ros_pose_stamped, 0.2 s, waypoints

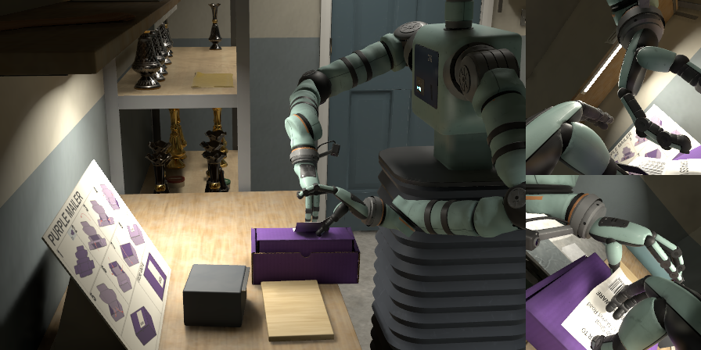R 381 187 919, 0 0 -100, 5 100 -1, 32, tips 12 17 104, 17 61 105, 3 61 105. L 392 266 952, 90 8 -42, -42 -4 -91, 81, tips 13 10 103, 18 -89 104, 4 -90 105. Base. Camera 578 1565 1452, -6 -95 -30, -100 7 0
right_pose: {position: {x: 0.3806, y: 0.1865, z: 0.9191}, orientation: {x: -0.023, y: -1.000, z: 0.003, w: 0.000}}
right_gripper: {position: 0.0318}
right_thumb: {thumb_x: 0.0123, thumb_y: 0.0169, thumb_z: 0.1044}
right_index: {index_x: 0.0175, index_y: 0.0612, index_z: 0.1051}
right_middle: {middle_x: 0.0030, middle_y: 0.0614, middle_z: 0.1051}
left_pose: {position: {x: 0.3920, y: 0.2655, z: 0.9524}, orientation: {x: -0.622, y: 0.570, z: -0.362, w: 0.396}}
left_gripper: {position: 0.0806}
left_thumb: {thumb_x: 0.0131, thumb_y: 0.0100, thumb_z: 0.1034}
left_index: {index_x: 0.0177, index_y: -0.0890, index_z: 0.1043}
left_middle: {middle_x: 0.0036, middle_y: -0.0896, middle_z: 0.1052}
base: {forward: 0.0000, left: 0.0000, turn_left: 0.000}

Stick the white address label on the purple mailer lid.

right_pose: {position: {x: 0.3788, y: 0.1983, z: 0.9080}, orientation: {x: -0.023, y: -1.000, z: 0.000, w: -0.001}}
right_gripper: {position: 0.0316}
right_thumb: {thumb_x: 0.0123, thumb_y: 0.0164, thumb_z: 0.1044}
right_index: {index_x: 0.0176, index_y: 0.0608, index_z: 0.1054}
right_middle: {middle_x: 0.0028, middle_y: 0.0621, middle_z: 0.1057}
left_pose: {position: {x: 0.3938, y: 0.2681, z: 0.9515}, orientation: {x: -0.621, y: 0.570, z: -0.363, w: 0.396}}
left_thumb: {thumb_x: 0.0124, thumb_y: 0.0108, thumb_z: 0.1032}
left_middle: {middle_x: 0.0037, middle_y: -0.0898, middle_z: 0.1052}
base: {forward: -0.0001, left: 0.0000, turn_left: 0.000}
